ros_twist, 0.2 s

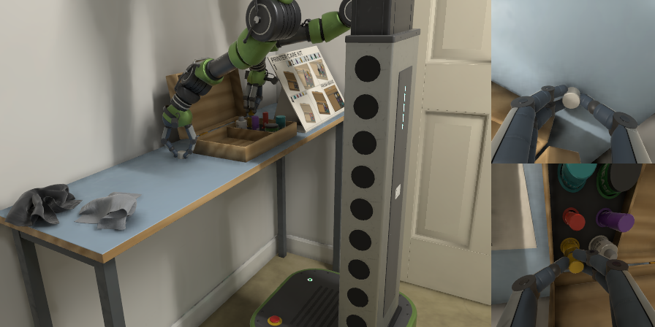R 388 -152 88, 9 19 -98, -13 98 17, 7, tips 0 -12 144, 12 8 145, -12 16 146. L 437 194 19, 0 0 -100, 87 49 0, 14, tips 0 16 144, 12 -16 146, -12 -15 146. Base. Camera -477 1200 443, 53 -78 -33, -84 -54 -4

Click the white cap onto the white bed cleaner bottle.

right_twist: {linear: {x: -0.003, y: 0.001, z: -0.030}, angular: {x: 0.00, y: 0.00, z: 0.00}}
right_gripper: {position: 0.000}
right_thumb: {thumb_x: 0.000, thumb_y: 0.000, thumb_z: 0.000}
right_index: {index_x: 0.000, index_y: 0.000, index_z: 0.000}
right_middle: {middle_x: 0.000, middle_y: -0.001, middle_z: -0.006}
left_twist: {linear: {x: 0.000, y: 0.000, z: 0.000}, angular: {x: 0.00, y: 0.00, z: 0.00}}
left_gripper: {position: 0.001}
left_thumb: {thumb_x: 0.000, thumb_y: 0.000, thumb_z: 0.000}
left_index: {index_x: 0.000, index_y: 0.006, index_z: -0.005}
left_middle: {middle_x: 0.000, middle_y: 0.001, middle_z: -0.005}
cmd_vel: {linear: {x: 0.000, y: 0.000}, angular: {z: 0.00}}
